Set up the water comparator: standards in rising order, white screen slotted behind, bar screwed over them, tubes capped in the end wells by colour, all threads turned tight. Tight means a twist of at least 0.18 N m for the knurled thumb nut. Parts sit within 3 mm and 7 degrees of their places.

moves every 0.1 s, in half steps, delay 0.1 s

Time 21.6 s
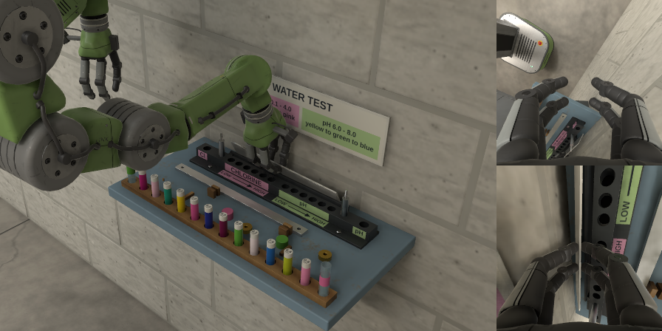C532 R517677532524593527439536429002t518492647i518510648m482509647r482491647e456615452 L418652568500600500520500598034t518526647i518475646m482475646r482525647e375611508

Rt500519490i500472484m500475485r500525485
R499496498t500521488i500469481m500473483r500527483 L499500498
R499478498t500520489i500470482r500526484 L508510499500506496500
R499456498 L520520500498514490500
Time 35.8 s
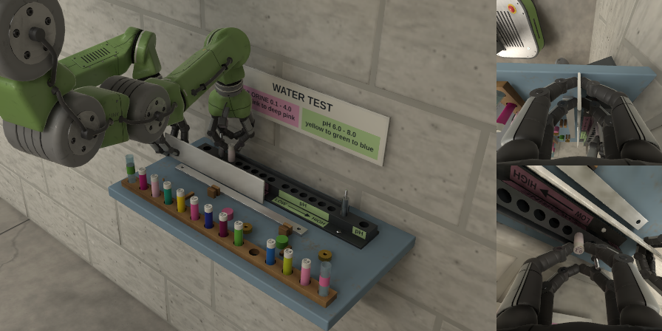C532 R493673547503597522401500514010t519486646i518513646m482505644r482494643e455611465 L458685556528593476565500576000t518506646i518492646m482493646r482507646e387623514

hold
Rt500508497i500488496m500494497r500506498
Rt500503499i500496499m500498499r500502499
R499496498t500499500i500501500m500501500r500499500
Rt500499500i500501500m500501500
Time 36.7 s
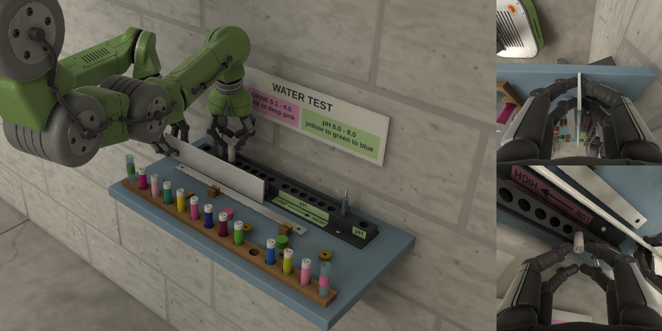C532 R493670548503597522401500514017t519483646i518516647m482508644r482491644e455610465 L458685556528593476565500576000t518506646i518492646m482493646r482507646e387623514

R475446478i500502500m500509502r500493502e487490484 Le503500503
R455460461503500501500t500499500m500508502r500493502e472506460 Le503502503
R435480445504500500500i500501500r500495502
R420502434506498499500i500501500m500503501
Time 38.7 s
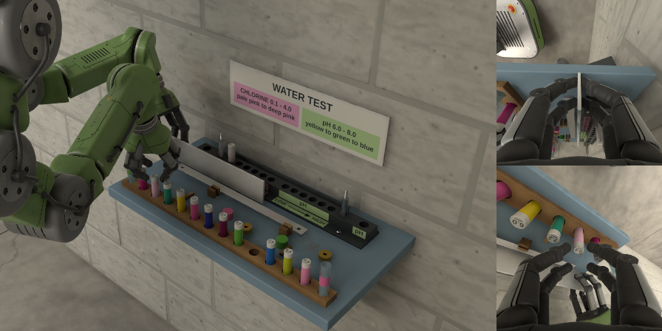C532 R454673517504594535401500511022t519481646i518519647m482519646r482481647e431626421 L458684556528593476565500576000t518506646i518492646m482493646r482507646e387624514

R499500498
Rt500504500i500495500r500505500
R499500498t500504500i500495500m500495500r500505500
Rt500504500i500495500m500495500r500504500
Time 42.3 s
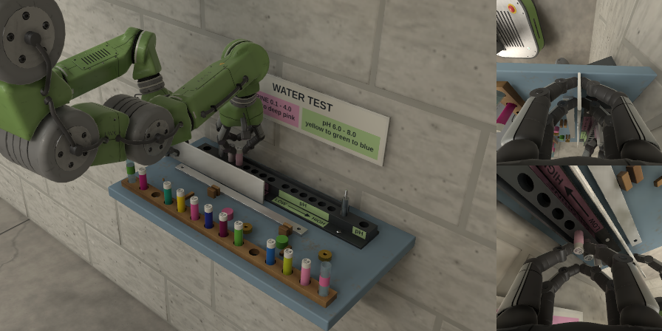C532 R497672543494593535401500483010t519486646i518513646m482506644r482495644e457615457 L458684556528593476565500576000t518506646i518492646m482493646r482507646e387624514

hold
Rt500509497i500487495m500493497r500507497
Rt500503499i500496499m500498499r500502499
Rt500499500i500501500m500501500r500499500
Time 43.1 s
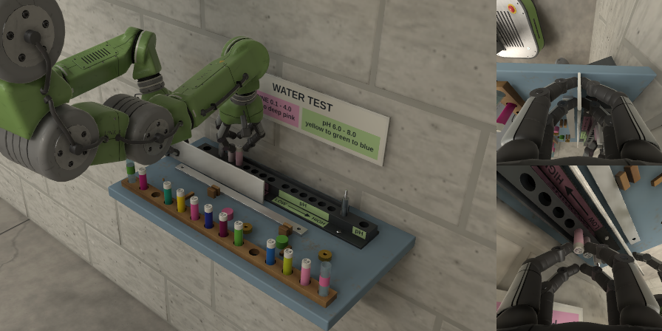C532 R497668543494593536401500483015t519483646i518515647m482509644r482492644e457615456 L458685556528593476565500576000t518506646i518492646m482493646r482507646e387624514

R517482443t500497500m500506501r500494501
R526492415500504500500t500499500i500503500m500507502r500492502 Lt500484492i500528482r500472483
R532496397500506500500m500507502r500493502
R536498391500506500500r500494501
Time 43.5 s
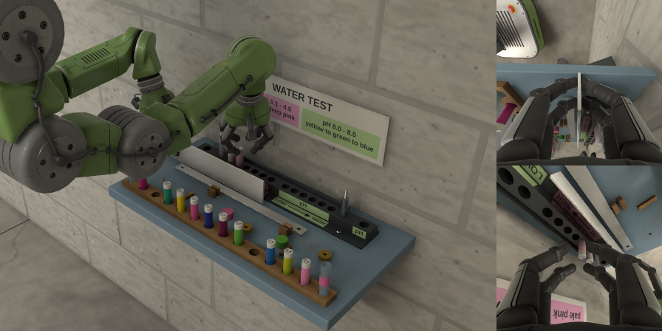C532 R501666530495593536401500485021t519481646i518519646m482515645r482486645e456617449 L458685556528593475565500576000t518506646i518493646m482493646r482507646e387624514

R537500388498506501500m500503501r500496501
R536500391498506501500t500499500
R536500391498506501500
R537500388498506501500m500501500
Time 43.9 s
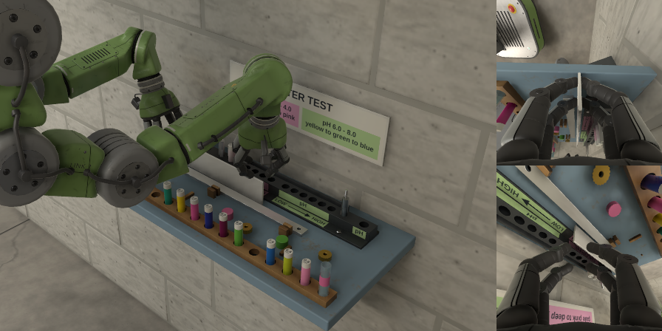C532 R510666505496593536400500490022t519481646i518519647m482518646r482481646e453621434 L458685556528593476565500576000t518506646i518493646m482493646r482507646e387624514

R537500388499506498500
R535500389499506498500
R535500389498506501500
R536500391498504501500e501488471 Le501500502
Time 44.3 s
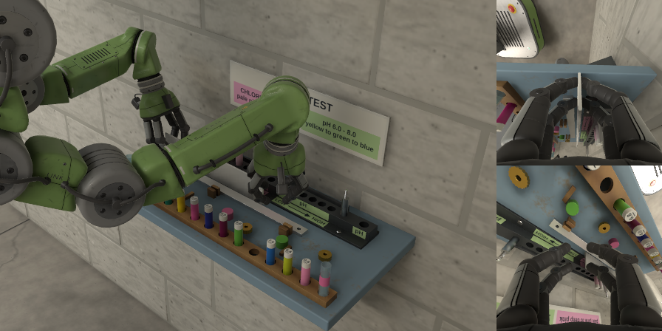C532 R518666482498593536400500495022t519480646i518519647m482519646r482481647e451622426 L458684556528593476565500576000t518506646i518493646m482493646r482507646e387624514

R538500390498504501500
R536500391498506501500
R533502394497506499500
R527506412499506498500
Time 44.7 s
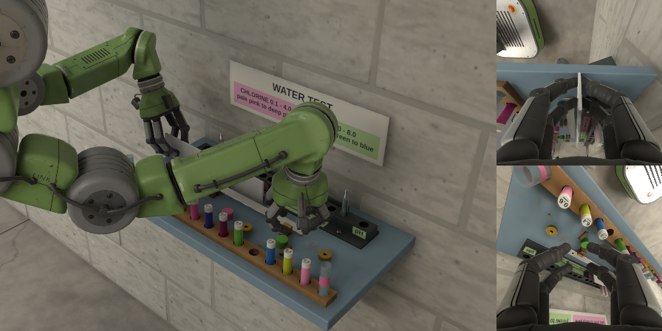C532 R526666460499593536400500498022t519480646i518519647m482519646r482481647e452620420 L458685556528593475565500576000t518506646i518493646m482493646r482507646e387624514

R518516436
R509528466
R503536488
R499526498
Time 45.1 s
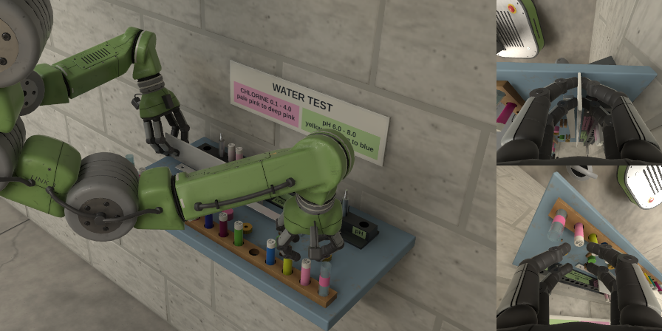C532 R529671451500593537400500500022t519480646i518519647m482519646r482481647e452620418 L458684555528593476565500576000t518506646i518493646m482493646r482507646e387624514

R498508501
hold
hold
hold
hold
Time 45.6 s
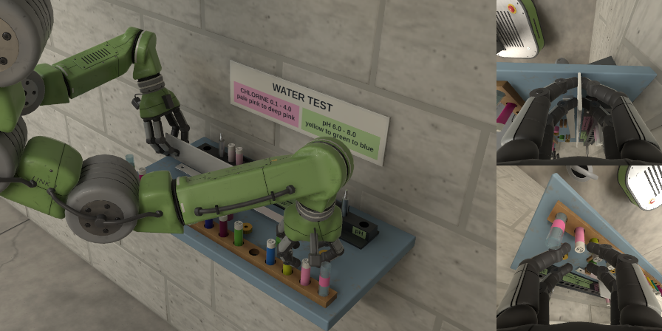C532 R529673451500593536400500500022t519480646i518519647m482519646r482481647e452621418 L458685556528593476565500576000t518506646i518493646m482493646r482507646e387624514

R496498502
hold
hold
hold
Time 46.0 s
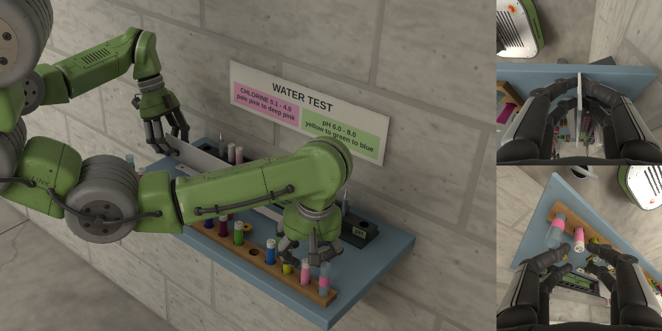C532 R529673451500593536400500500022t519480646i518519647m482519646r482481647e452621418 L458685556528593476565500576000t518506646i518493646m482493646r482507646e387624514

R496500502t500504500i500495500m500496500r500505500
hold
R496500502t500504500i500495500m500496500r500505500
Rt500504500i500495500m500496500r500505500
Rt500504500m500496500r500504500
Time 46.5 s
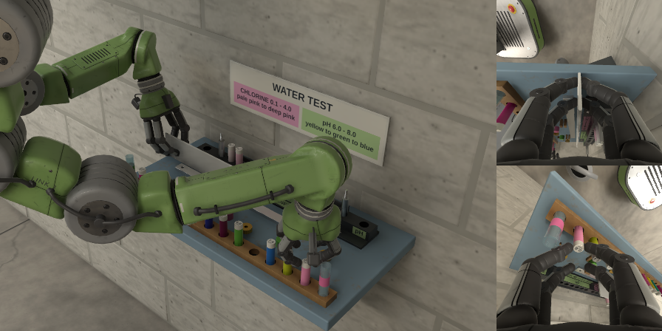C532 R528673452500593536400500500013t519485646i518514647m482515646r482486647e452622418 L458685556528593476565500576000t518506646i518493646m482493646r482507646e387624514

R497494499t500501500i500498499m500499500r500501499
R497478499t500504498i500492496m500494497r500506497
R498454501t500508496i500485494m500489495r500512495
R496426506t500511495i500483493m500486494r500514494
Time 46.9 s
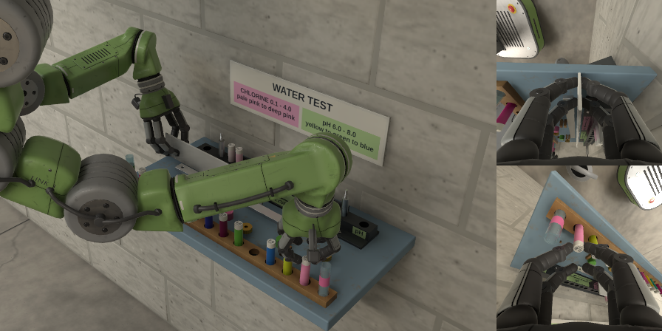C532 R528669452500593536400500500011t519486646i518513646m482508644r482493644e452620419 L458685556528593476565500576000t518506646i518493646m482493646r482507646e387624514

R492410517m500490496
R482422545500498500500t500511495r500509496
R475448574
R469478596498496501500t500511496
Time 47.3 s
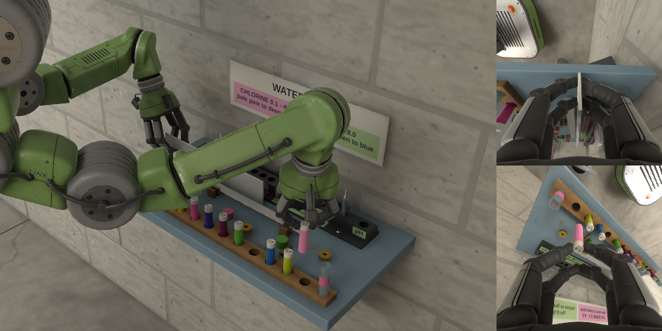C532 R525654460500593536400501499010t519486646i518512646m482507644r482495644e453616421 L458684555528593476565500576000t518506646i518493646m482493646r482507646e387624514

R468494607501494502500
R465502611501494502500
R466502608502496499500
R464502609502496499500
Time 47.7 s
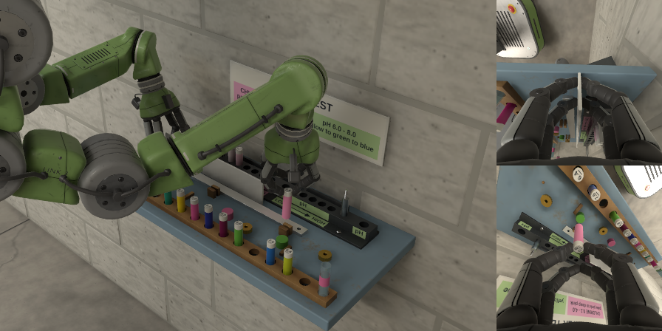C532 R519654483498594535400500496010t519486646i518512646m482507644r482495644e454617428 L458685556528593476565500576000t518506646i518493646m482493646r482507646e387624514

R464502609502496499500e509498542
R464502609502496499500e511494545
R466502608502496499500e512492549
R466502608502496499500
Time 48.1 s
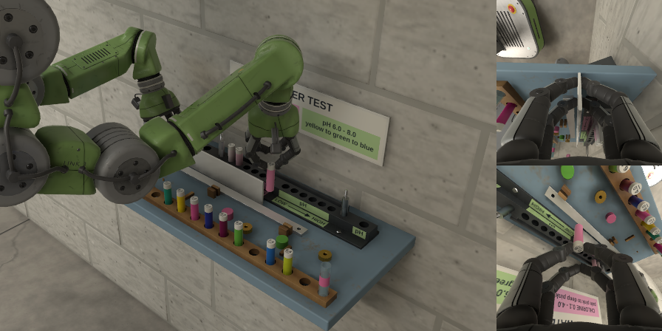C532 R511655506497594535400500493010t519486646i518512646m482507644r482495644e455616437 L458685556528593476565500576000t518506646i518493646m482493646r482507646e387625514

R466502608502496499500 Lt500483491i500527483r500472482
R466502608503496501500 L497498499
R467504606503496501500
R470516593502496499500
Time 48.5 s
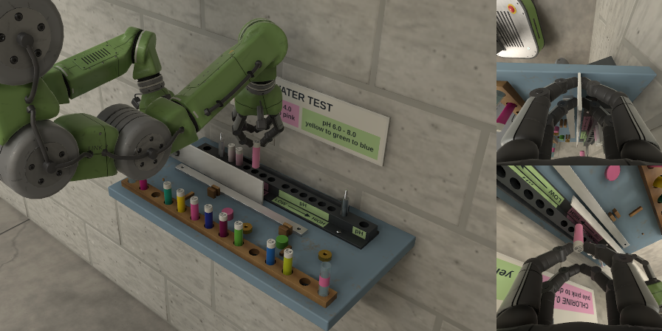C532 R504655529496594535401499490010t519486646i518512646m482507644r482495644e458614449 L458684556528593476565500576000t518506646i518493646m482493646r482506646e387625514

R477532573
R485544541502498499500
R494544516
R500528500
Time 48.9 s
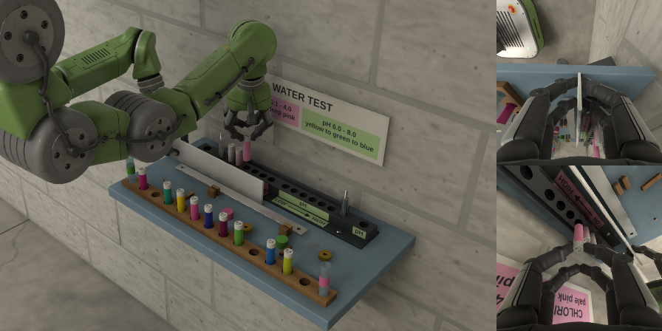C532 R501664540495594535401500488010t519486646i518512646m482507644r482495644e459614455 L458685556528593476565500576000t518506646i518493646m482493646r482506646e387625514

R501508497
hold
hold
R499504498
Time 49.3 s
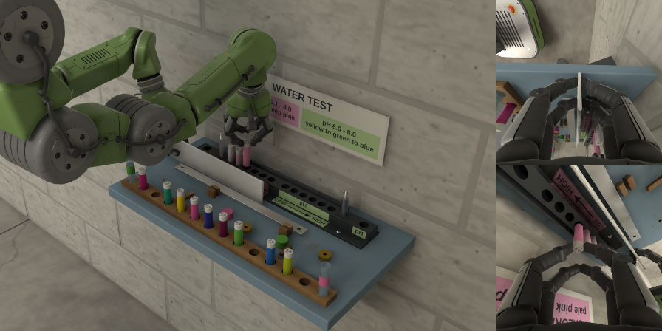C532 R501665540496593535401500488010t519486646i518512646m482507644r482495644e458615455 L458684556528593476565500576000t518506646i518493646m482493646r482506646e387625514

R502510499
R502518499
R501524497
R498528496
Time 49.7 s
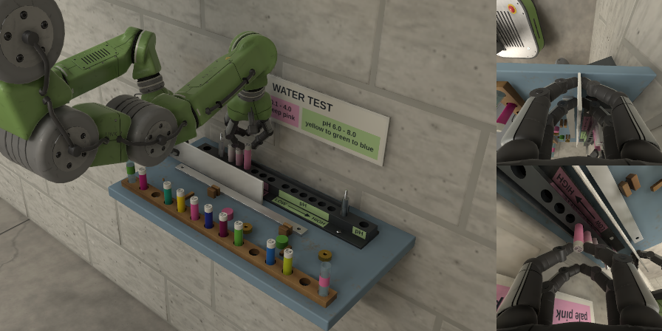C532 R502669540496593535401500488010t519486646i518512646m482507644r482495644e459615455 L458685556528593476565500576000t518506646i518493646m482493646r482506646e387625514

R497522497
R497510499
hold
hold
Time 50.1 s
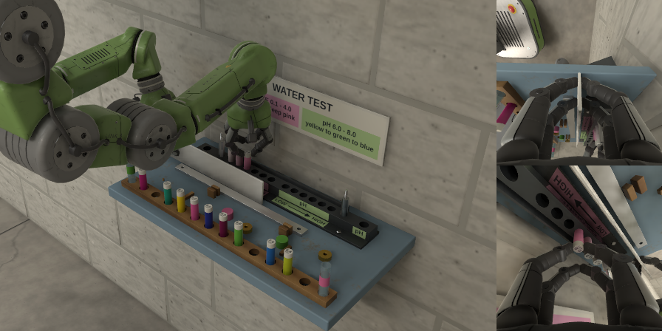C532 R501672540496593535401500488010t519486646i518512646m482507644r482495644e459616455 L458684556528593476565500576000t518506646i518493646m482493646r482506646e387625514

hold
hold
hold
R500498496
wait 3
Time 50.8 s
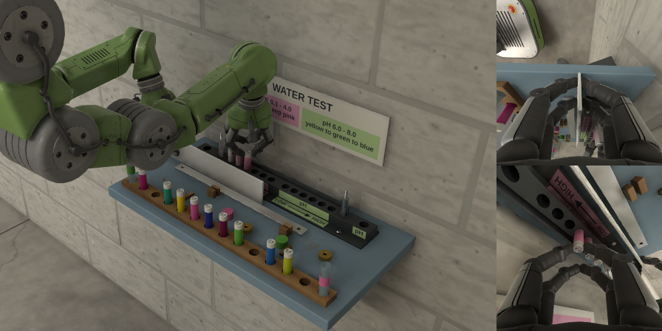C532 R502672539496593535401500488011t519485646i518513646m482507644r482494644e459616455 L458684556528593476565500576000t518506646i518493646m482493646r482506646e387625514

Rt500506498i500492497m500495498r500504498
Rt500500499i500499500m500499500r500501500
Rt500499500i500501500m500501500r500499500
R499494498t500498500i500501500m500502500r500499500
R497482499t500498500i500502500m500502500r500498500
R496470495t500498500i500503500m500503500r500497500
R488470481500502500500t500497500i500504500m500503500r500496500
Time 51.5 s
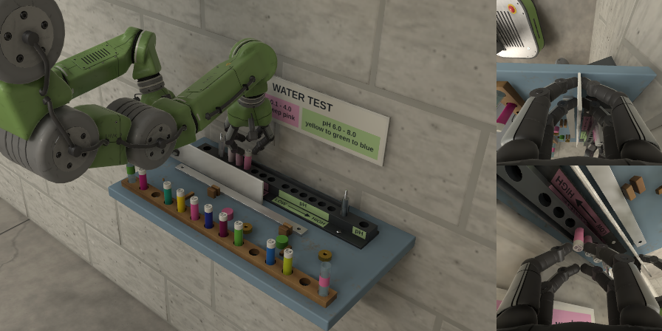C532 R501669539496593535401500488016t519483646i518515647m482509644r482492644e458616455 L458685556528593476565500576000t518506646i518493646m482493646r482506646e387625514

R478480464500506500500t500499500i500504500m500507501r500492501
R464492441500510500500t500499500m500507502r500491502
R452500425500512500500m500506502
R446504414500512500500m500504501r500495501
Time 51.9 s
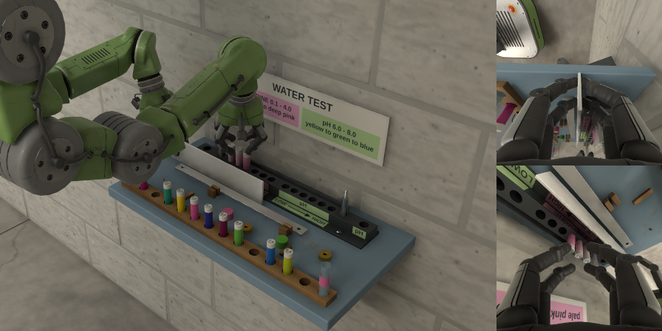C532 R495666529498593536400500494022t519481646i518519647m482516646r482484646e451621444 L458685556528593475565500576000t518506646i518493646m482493646r482506646e387625514

R445506413500512500500m500503501r500497501
R447506412500512500500
R448508414499512503500
R448508415499512503500
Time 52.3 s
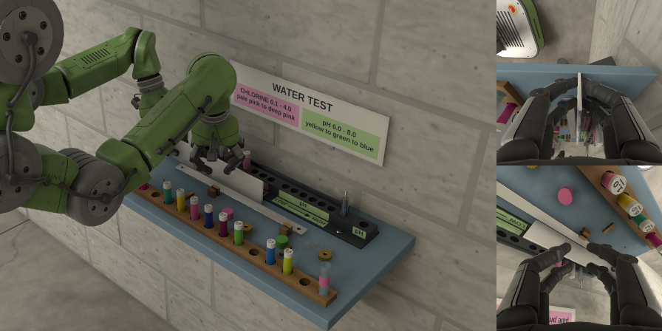C532 R484667510502593536400500503022t519481646i518519647m482519647r482481646e438626427 L458684556528593475565500576000t518506646i518493646m482493646r482506646e387625514

R452508423498512501500e448500429 Le501500502
R461506440498510501500
R474510459
R488520481500502500500
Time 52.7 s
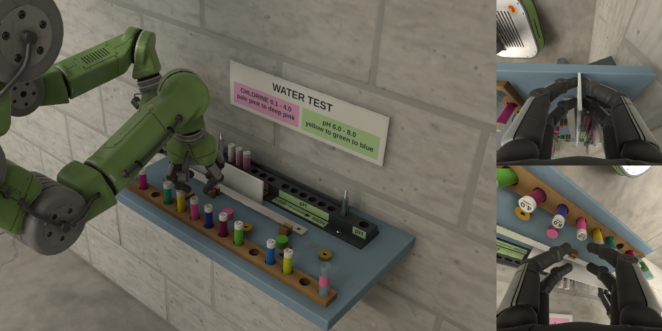C532 R476669498504593536401500510022t519481646i518519647m482519647r482481647e429626415 L458684555528593476565500576000t518506646i518493646m482493646r482506646e387625514

R495528493
R499522498
hold
hold
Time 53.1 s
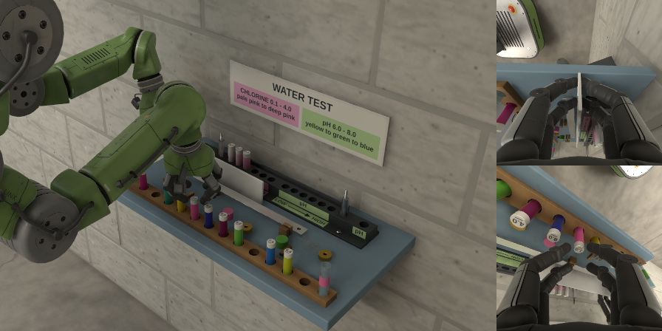C532 R476673497504593536401500510022t519481646i518519647m482519647r482481647e428627414 L458685556528593476565500576000t518506646i518493646m482493646r482506646e387625515

hold
R498500496t500505500i500495500m500495500r500505500
R498504496
Rt500505500i500495500m500495500r500505500
Rt500505500i500495500m500495500r500505500
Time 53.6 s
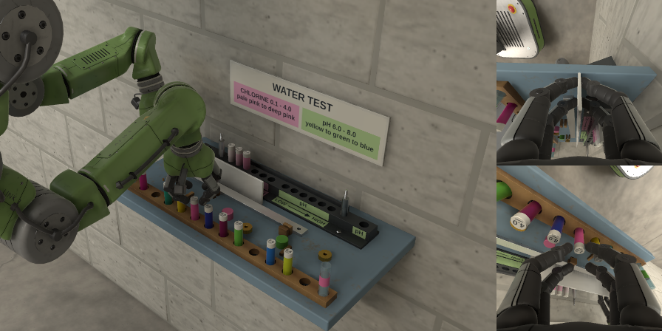C532 R476674497504593536401500510015t519485646i518516647m482516647r482484647e428628413 L458684556528593476565500576000t518506646i518493646m482493646r482506646e387625514

Rt500502499i500496499m500497499r500503499
R499496498t500505498i500491496m500492497r500507497
R499482498t500508496i500485494m500488495r500511495
R500462500t500510496i500486494m500489495r500511495
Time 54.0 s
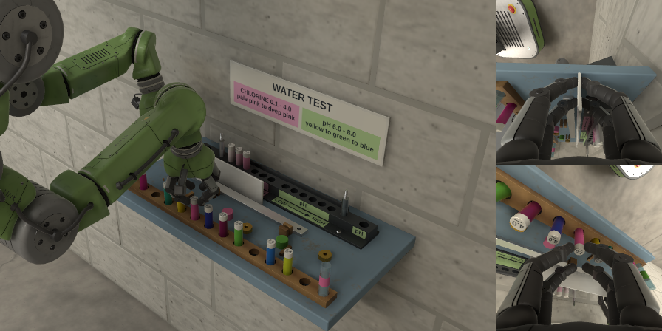C532 R476673497504593536401500510011t519486647i518513646m482509645r482491645e428627413 L458684556528593476565500576000t518506646i518493646m482493646r482506646e387625514

R506446508t500511495i500485494m500491496r500509496
R516440522500496500500i500485494
R535450546500492500500t500511496r500508497
R550466566500490500500i500484493m500492496r500509496
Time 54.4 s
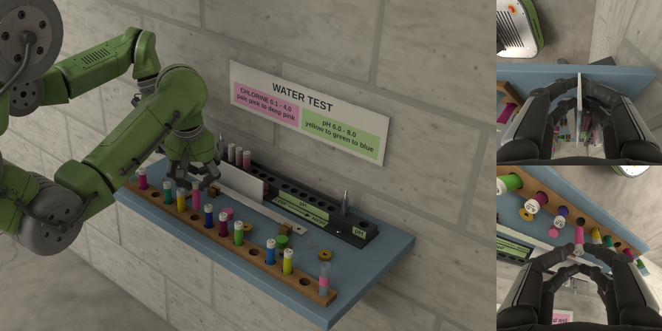C532 R479663500503593536400500509010t519487646i518513646m482506644r482494643e433625420 L458684556528593476565500576000t518506646i518493646m482493646r482506646e387625514

R559476577500490500500t500511495
R562478578500488500500t500512495m500491496
R562476578500488500500
R562478578502488499500
